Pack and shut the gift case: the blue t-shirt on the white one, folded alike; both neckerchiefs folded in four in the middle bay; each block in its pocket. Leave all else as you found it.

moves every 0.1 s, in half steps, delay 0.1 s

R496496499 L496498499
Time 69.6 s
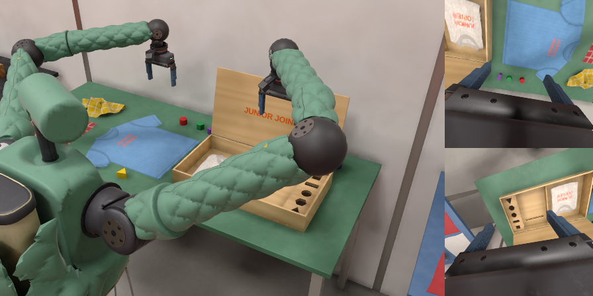C535 R548686564500600500415500552110e549627437 L441709677500600500415500552110e316670657

B500503500
B500511500
L496498499 B500522500
B500534500
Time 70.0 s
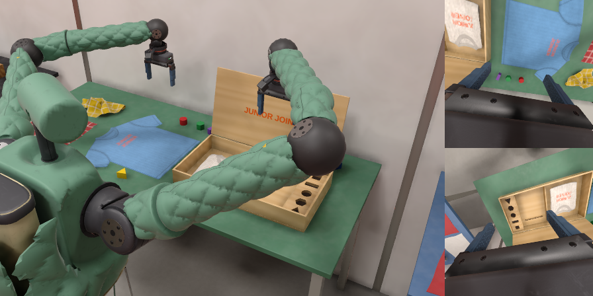C535 R545686566499600500415499552110e545627440 L438708679499600500415499552110e312670659

R488494504 B500543500
L491498503 B500550500
B500557500
B500560499
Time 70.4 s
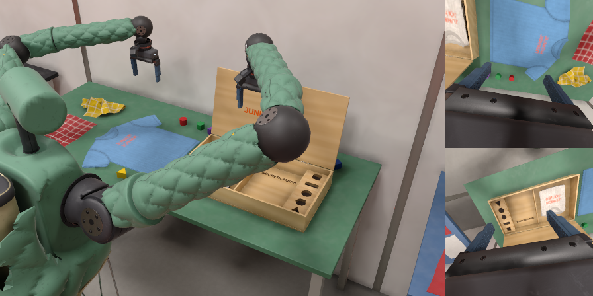C535 R526686578500600500415500552110e527627451 L418709691500600500415500552110e294670670

B500560499
B500560500
B500558501
B500554500
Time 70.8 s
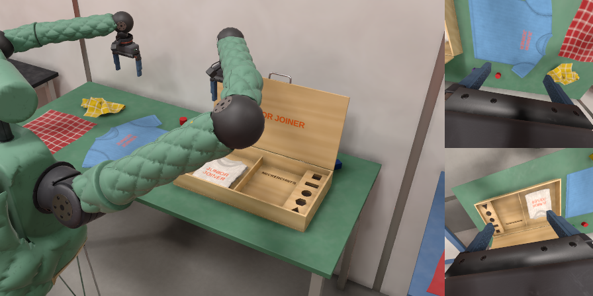C535 R504686591500600500415500552110e505627463 L397709704500600500415500552110e273670684

B500546500
B500537501
B500527501
B500517500
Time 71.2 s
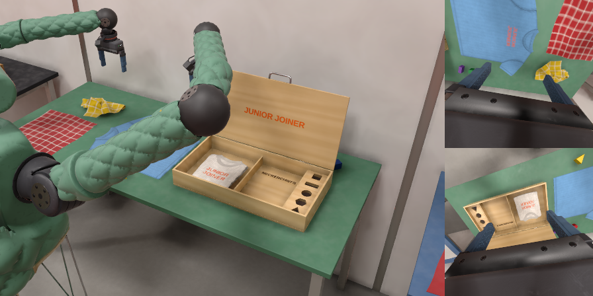C535 R489686600500600500415500552110e491628472 L382709713500600500415500552110e259670693

hold
hold
hold
hold
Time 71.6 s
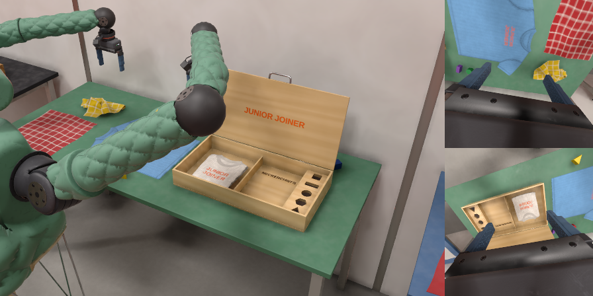C535 R489686600500600500415500552110e490628473 L382708713500600500415500552110e257670693

hold
hold
hold
hold
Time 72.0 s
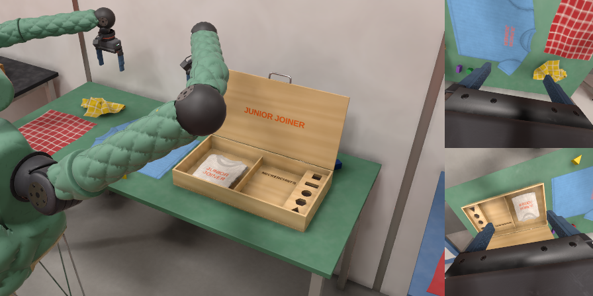C535 R489686601500600500415500552110e490627473 L381709714500600500415500552110e257670693

R497498498502502501500
R497496498503504502500
R496494499505504503500e499496509
R493494500506506502500e497494508
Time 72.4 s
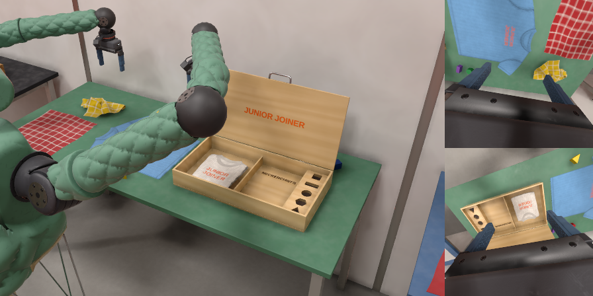C535 R489686601498600503416497555110e490628472 L382709713500600500415500552110e257670693

R492494502508508503500
R493494500508508506500e501500503
R493494500508510506500
R493492500510512507500e499498502
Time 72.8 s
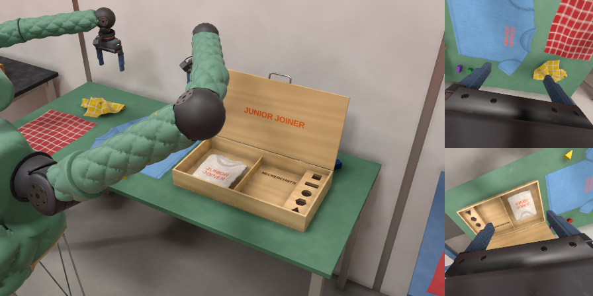C535 R488685601495600508420492559110e489628469 L382709713500600500415500552110e257670693

R492490502512512508500e499498497
R492490502513512509500e498500496
R491490503513514509500e499502494
R489486502514516512500e499502494
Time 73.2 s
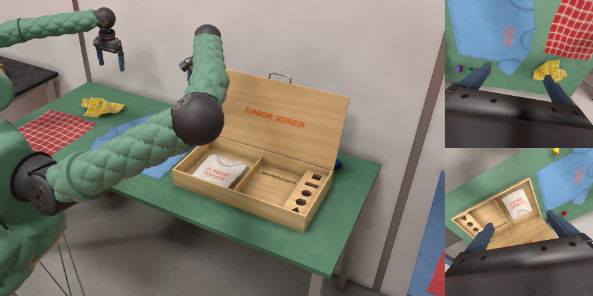C535 R487684602490598518427481565110e488629464 L382709713500600500415500552110e257670693

R489486502514516512500e498500492
R489486505516518513500e498502489
R489484505517520514500e499506487
R489480505519520515500e498506484
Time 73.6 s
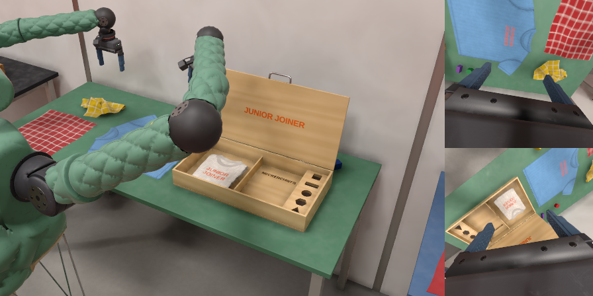C535 R485681603484594531439466572110e487631458 L382709713500600500415500552110e258670693

R489478505519522518500e498506484
R491476506518524519500e498508484
R491474506520524520500e499510483
R491472506521524523500e499512483
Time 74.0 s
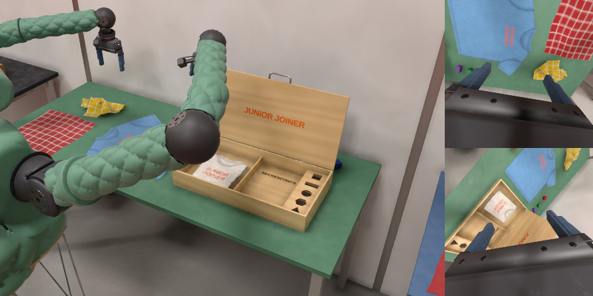C535 R484677604478586547458448574110e486633452 L382709713500600500415500552110e257670693

R492468504522526524500e497512479
R495468504521526526500e499514480
R497464505521526526500e500516481
R498460506523528530500e502520479
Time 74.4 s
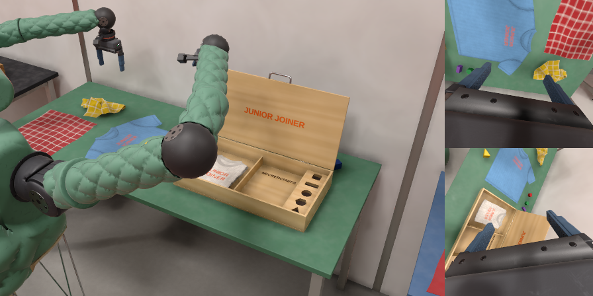C535 R483671606473572564484431571110e485637444 L382709713500600500415500552110e257670693

R499460504522528532500e502520479
R502458501523528534500e502522479
R504454501523528537500e503524478
R508452498525528538500e503528478
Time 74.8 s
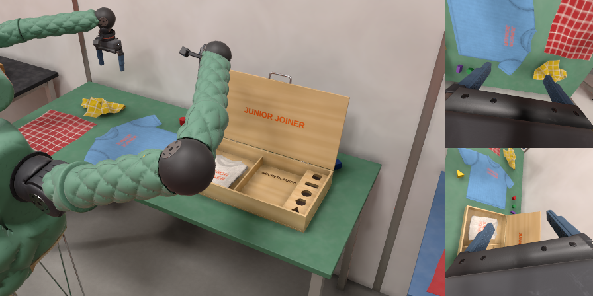C535 R485661606473550582522420555110e484643436 L382709713500600500415500552110e258670694

R509452497525526538500e503528481
R513452494525526543500
R517450492523528544500
R521452490524526547500
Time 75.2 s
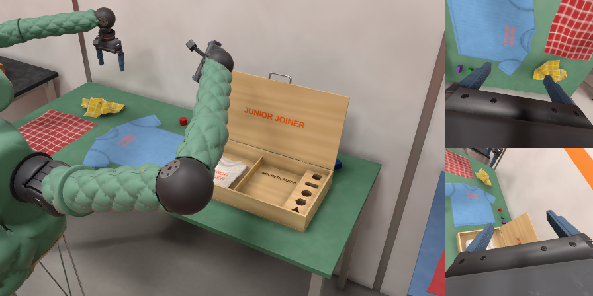C535 R489651605479526594556425534110e483649429 L382709713500600500415500552110e258670694

R522452488525526550500
R527454484526526555500
R529452481527524561500
R530456479526522565500
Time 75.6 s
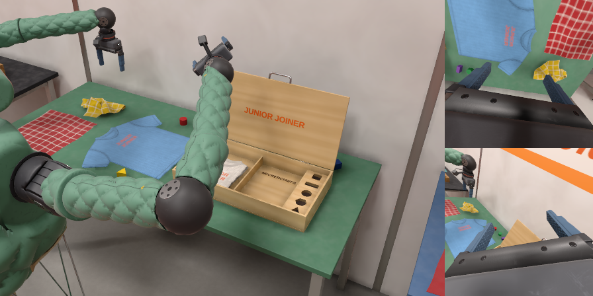C535 R495643603489504599584448511110e483658424 L382709713500600500415500552110e258670694

R533456476527520578500
R532460473527518590500
R531468475526514599500
R527474477524508602500
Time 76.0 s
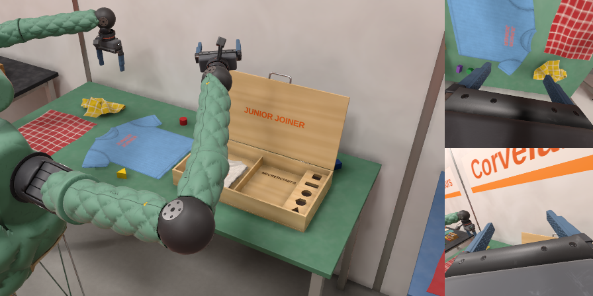C535 R502635598507484598599509494110e484666420 L382709713500600500415500552110e258670694

R523482479524504602500
R519490482523500599500e517532507
R517500482523498599500e517532507
R515506484524498602500e516528508
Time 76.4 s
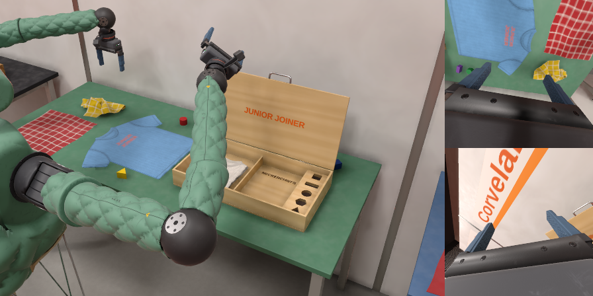C535 R508633594523479595564577501110e485673419 L382709713500600500415500552110e258670694

R513512484522498601500e516528508
R509520487521498603500
R502524489519498599500
R497532491518500600500
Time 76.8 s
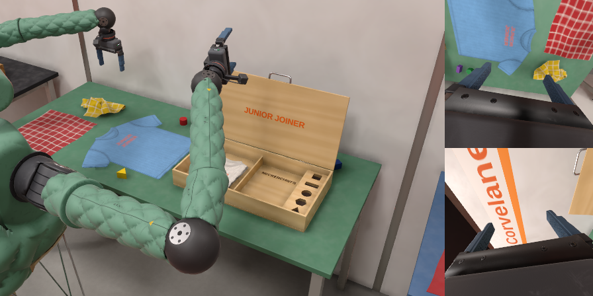C535 R511638591535487593493598516110e487678419 L382709713500600500415500552110e258670694

R492538490518500600500
R486544493516502599500
R478548493513502600500
R471550493512504601500
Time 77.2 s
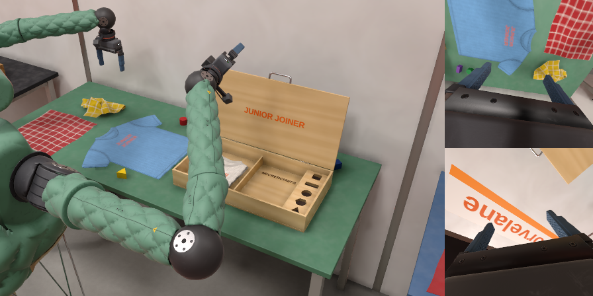C535 R508649590539508592423558527110e489683419 L382709713500600500415500552110e258670694

R464554493509506602500e521532519
R455558492505508601500e528544526
R452554492500508591500e532548531
R460538495496504567500e530540532
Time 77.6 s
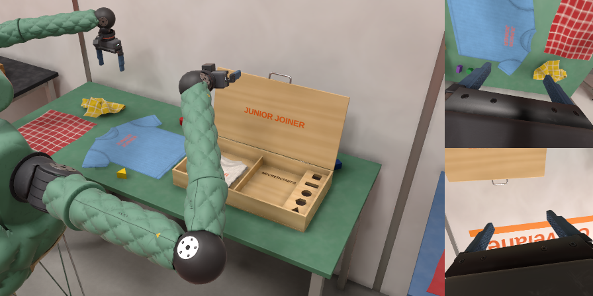C535 R500660588531529590406499533110e491689421 L382708713500600500415500552110e258670694

R471524500496500543500e531542533
R483512503496496521500e531540537
R490500508497492505500e529534536
R496496509496490495500e530532539
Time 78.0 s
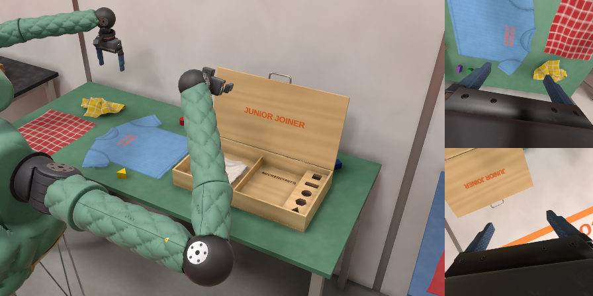C535 R497664589523537590407481531110e495695425 L382709713500600500415500552110e258670694

R497490512497490491500e528526538
R498488513497490486500e528522538
R499490516498490484500e527522539
R498486518498490484500
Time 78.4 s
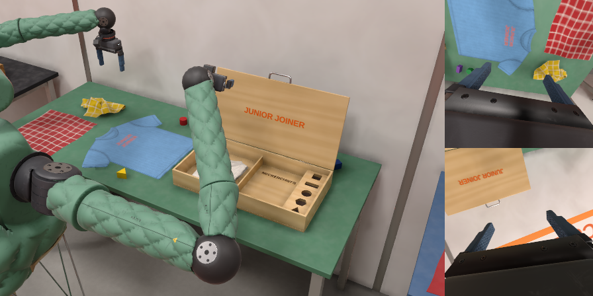C535 R497663593519537591403491523110e499700431 L382709713500600500415500552110e257670694

R495488518496488485500
R494490520496488485500
R492494526494488484500e525510550
R491498532489486483500e530504556 Le512504503
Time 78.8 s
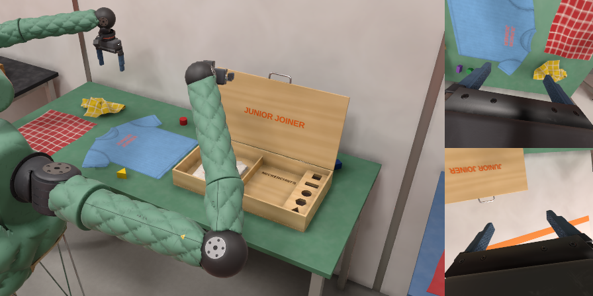C535 R497662597515539591401502516110e504702439 L382709713500600500415500552110e257670694

R485506541487484484500e532500567
R476518554479480481500e540500589
R473530559474480485500e539494593
R471538555473480487500e534496590
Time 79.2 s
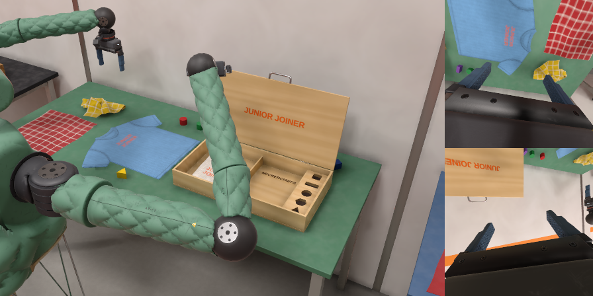C535 R493667609507552585401515499110e510701454 L382709714500600500415500552110e257670694

R470538549472480488500e530490589
R466538544472480491500e526490584
R464538543472480491500
R463538538473480490500
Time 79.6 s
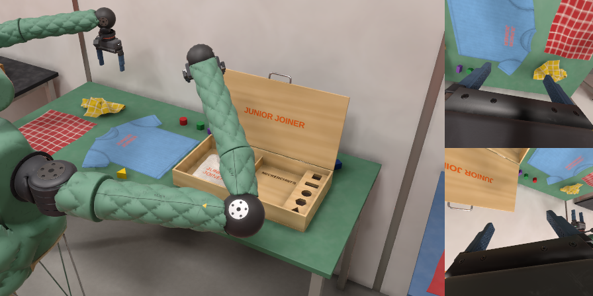C535 R487675618500566575404520482110e516699471 L382709713500600500415500552110e257670694

R464536536473480490500
R464534533475480491500e512488583
R460532531475478491500e510486579
R462528525475478491500e507488579
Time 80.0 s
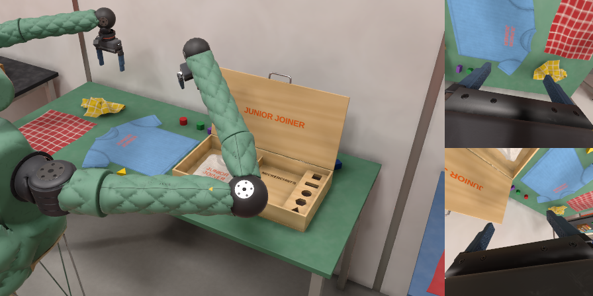C535 R478684627494581558411522461110e518696486 L382709714500600500415500552110e257670694

R463524523475480491500e507490577
R465522520477480492500e504488574
R465522520478480493500e501488570
R465520517479480491500
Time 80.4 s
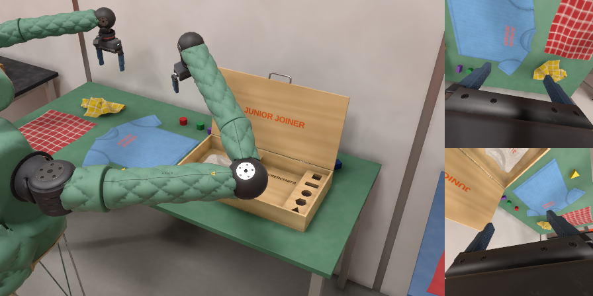C535 R471690631492590543419519445110e519693500 L382709713500600500415500552110e257670693

R467516514479482491500
R468512512481482492500
R468512512481482492500
R472510510484482492500e494490560
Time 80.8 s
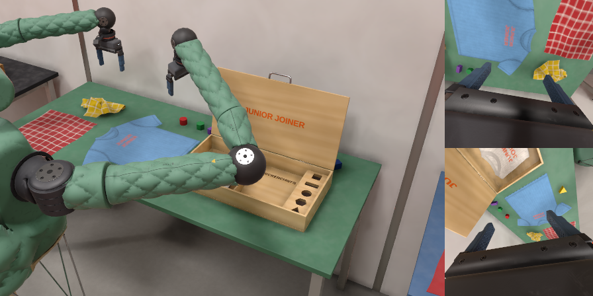C535 R466693634493595530427515433110e518691512 L382709713500600500415500552110e257670693

R475510510484484492500e494488553
R476508508484484495500e492488552
R474506507484486495500e492490552
R477504506487486494500e492494548
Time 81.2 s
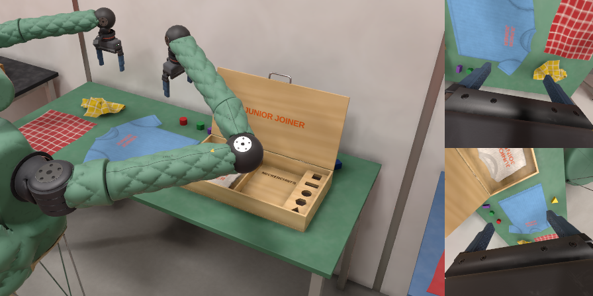C535 R461696636494598518437510423110e516687521 L382709713500600500415500552110e257670693

R481504504487488494500e492494545
R482504502489488495500e491496542
R482502502489488495500e492492538
R484500502491490496500
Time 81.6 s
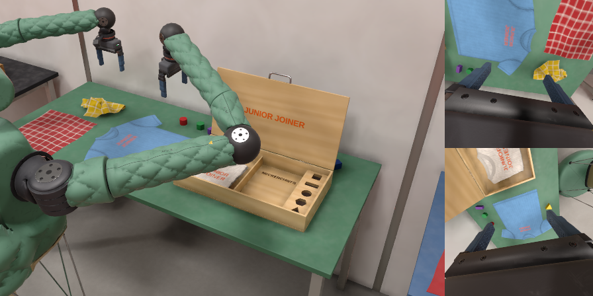C535 R457697637497600508444505417110e515685528 L381709714500600500415500552110e257670693

R486498503492492497500
R489500502492494497500
R490500501492494497500
R490498501494494498500
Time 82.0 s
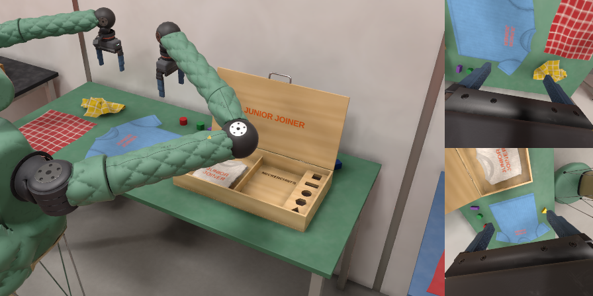C535 R455698638499600502449501414110e514684533 L381709714500600500415500552110e257670693

R493498500497496498500
R494498498498498499500
R495498497498498499500
hold
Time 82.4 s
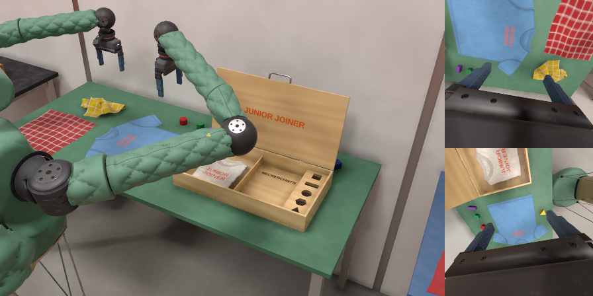C535 R454698638500600500451500413110e513683534 L381709714500600500415500552110e257670693

hold
R498498499
hold
R497496498
hold
R497496498
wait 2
R499506504500500500460e498498506 L498506499500506500460
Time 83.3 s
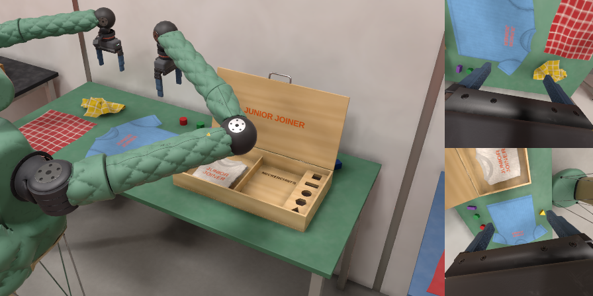C535 R454698638500600500451500413110e513683535 L381709714500600500415500552110e257670693

R501518510500500500460e497494508 L499516502500512500460
R503532517500500500460e497494508 L497528505500518500460
R505540522500500500460e497506515 L497534508500524500460
R505546525500500500475e498520521 L496542509500528500465
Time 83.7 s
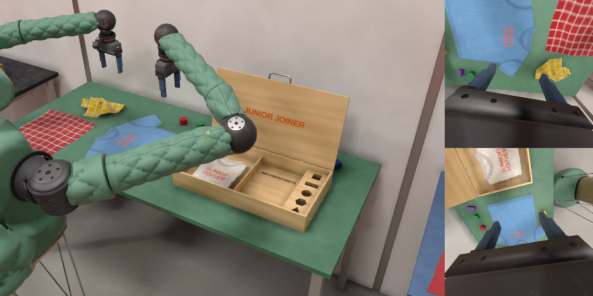C535 R454703641500600500451500413069e513682535 L381713714500600500421500561071e257673694

R506552528e499526523 L496544509500530500500
R506552528 L497544508501530498500
R506552528 L497544508501530498500
R506552528 L497544508500530500500
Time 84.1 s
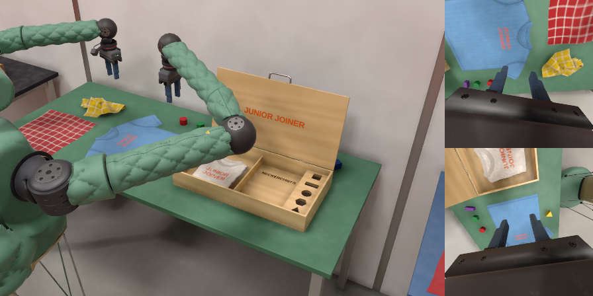C535 R456716648500600499451499413045e513686538 L381725717500600500438500579045e256679695

R507552526 L499544509500530500500
R506554528 L499546509500532500500e514524507
R506552528 L497544508500532500500
R506550528 L497542508500530500500
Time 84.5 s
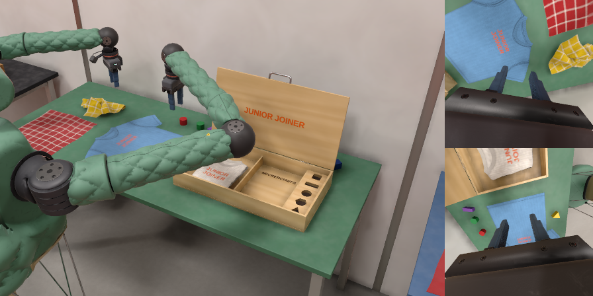C535 R458728655500600499451499413045e512692542 L381735720500600500458500591045e256683696

R506550528e494524527 L497542508500530500500
R507552526 L496544509500530500500
R508552527 L496544509501530498500
R506552528 L499544509501530498500
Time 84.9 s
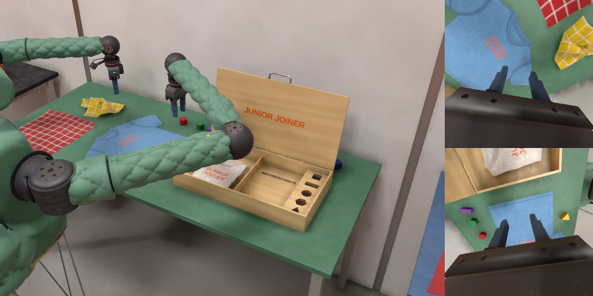C535 R459740661500600499451499413045e511697546 L380745722500600500480500598045e255689697

R506552528 L499544509500530500500
R508550527 L499542509500528500500e520522506
R507552526 L497544508500530500500
R506552528e488524533 L497544508500530500500
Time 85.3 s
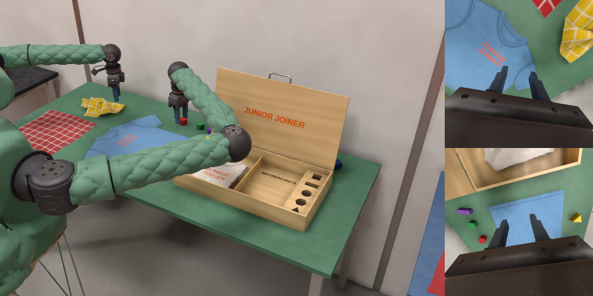C535 R461750667500600499451499413045e510703551 L380754724500600499499501600045e256693698

R506552528 L497544508500530500500
R508550527e486540532 L499542509501530498500e517518504
R507552526e486550532 L499544509501530498500e518526505
R506552528 L499542509502530501500
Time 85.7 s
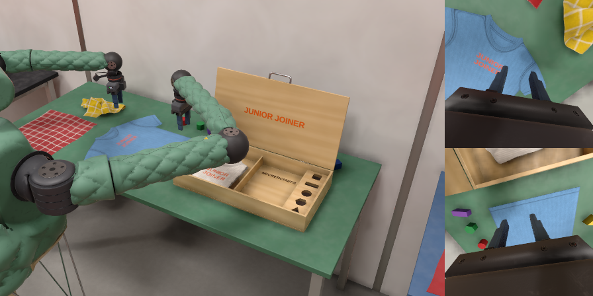C535 R462764674500600499451499413045e508709556 L380766727500600499525500597045e256698698

R508550527 L497542508502530501500
R506546523 L497540508500526500500
R506540521 L498534506500522500500
R504530515 L499524502500518500500
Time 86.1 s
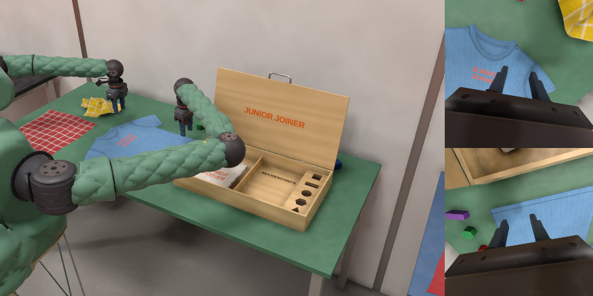C535 R463773679500600499451499413045e506715560 L379774729500600499542501591045e257702699

R503520509 L500516500501514498500
R499506504 L500506500
hold
hold
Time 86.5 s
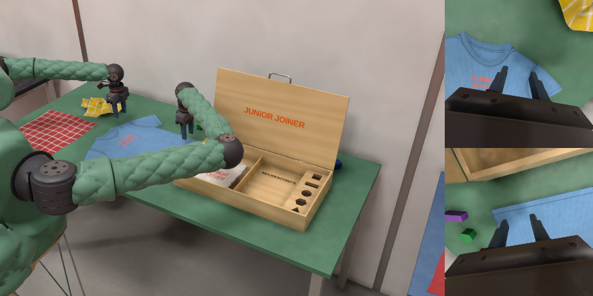C535 R464777681500600500451500413045e505716561 L379777729500600500549500587045e257704699

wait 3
R502498497 L499494497
R502496497
hold
L501496496
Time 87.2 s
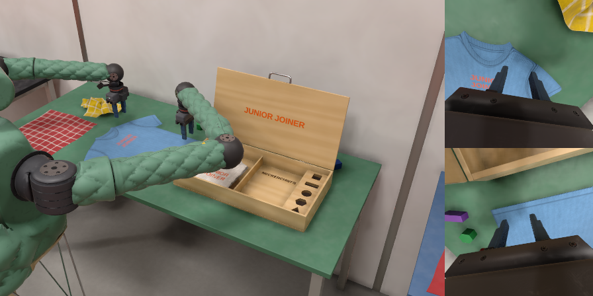C535 R464777681500600500451500413045e505716561 L379777729500600500549500587045e257704699

hold
L499496497
R499504497 L499502497
R499514497 L499512497
R499528497 L498528496e519512503
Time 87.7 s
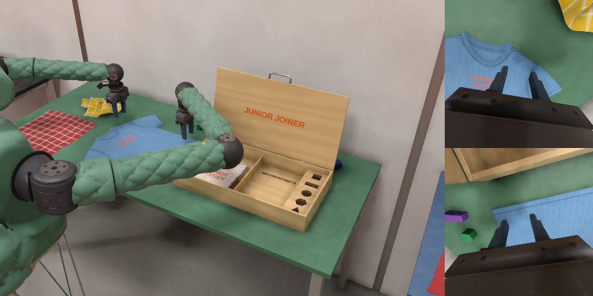C535 R464778681500600500451500413045e505717561 L379778729500600500549500587045e257704699

R499542497e491524513 L497542498
R499552497e491524513 L497550498
R499552497 L498554496
R499546497 L498546496
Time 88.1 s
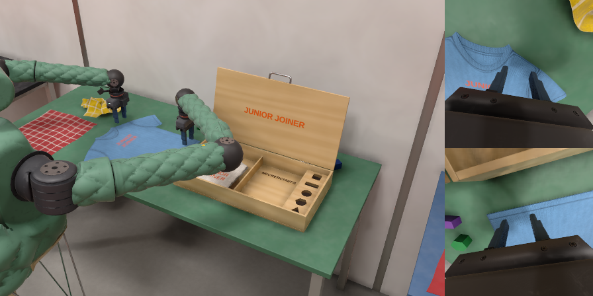C535 R464788681500600500451500413045e505721562 L378788729500600500549500587045e257708699

R499530497 L498528496
R499514497 L498514496
hold
hold
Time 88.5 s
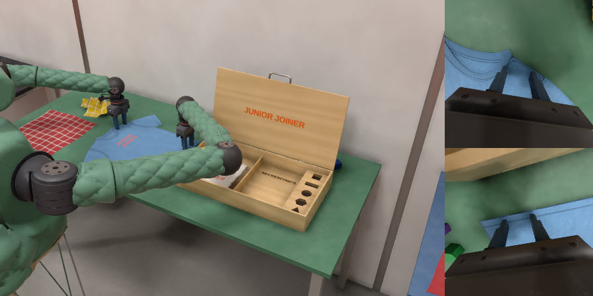C535 R464794681500600500451500413045e504723562 L378794729500600500549500587045e257710699

hold
hold
R499502497 L501502498
R499506497 L501504498
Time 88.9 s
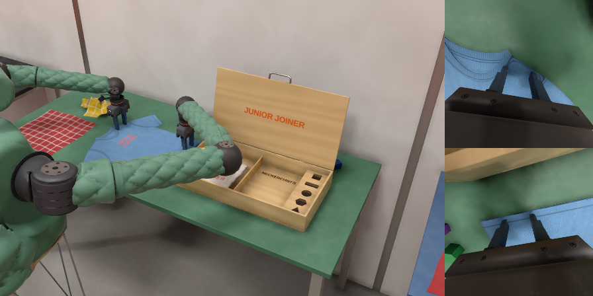C535 R464794681500600500451500413045e504724562 L378794729500600500549500587045e257711699

hold
L501504498
hold
hold
R499504497500500500497 L501504498500500500497
